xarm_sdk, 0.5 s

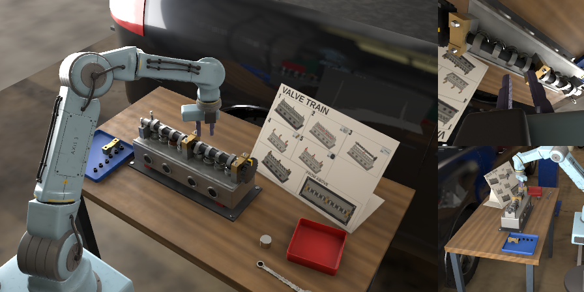R 595 -58 234, 0 0 -100, -66 75 0, 25. Base. Camera -224 -666 1030, 63 44 -64, 57 -82 0
arm.set_servo_cartesian([595.1, -58.1, 234.4, -180.0, 0.0, -138.9])
arm.set_gripper_position(298)
base.move(0.0, 0.0, 0.0)

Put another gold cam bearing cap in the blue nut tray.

arm.set_servo_cartesian([599.5, -173.0, 219.4, -179.5, 0.1, -178.5])
base.move(0.0, -0.1, 0.0)
